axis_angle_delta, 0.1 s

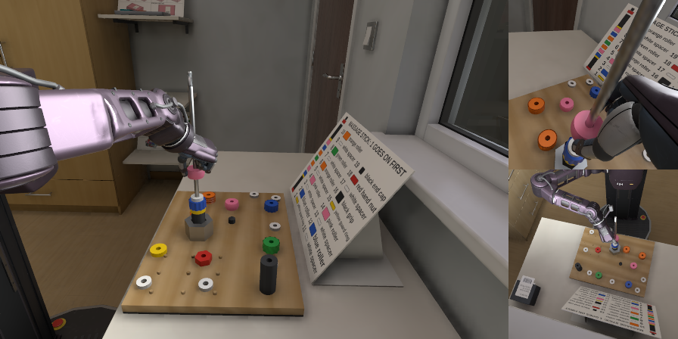R 436 -36 193, -14 37 -92, 94 34 0, 22, tips 14 14 105, 13 60 105, 5 38 52, -8 35 47, -18 35 43. Base. Camera 450 -653 472, 17 90 -41, 98 -17 2

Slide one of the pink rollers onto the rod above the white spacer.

position: 0.0 0.1 -3.9; rotation: -0.17 -0.87 0.47 0.1; gripper: 0.7; thumb: 0.1 1.3 -0.2; index: 0.2 -1.1 -0.2; middle: 0.0 0.0 0.0; ring: 0.0 0.1 0.0; little: 0.0 0.0 0.0
